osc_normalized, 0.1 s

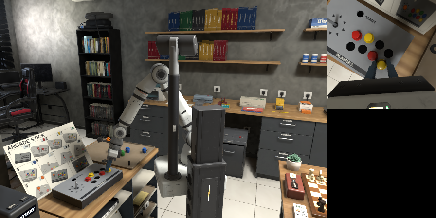R 70 486 873, 1 35 -94, 100 -2 1, 29. Base. Camera -1149 393 1533, 95 -17 -27, -18 -98 0

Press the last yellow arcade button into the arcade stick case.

[0.000, 0.001, 0.009, 0.000, 0.000, 0.000, 0.31, 0.000, 0.000, 0.000]
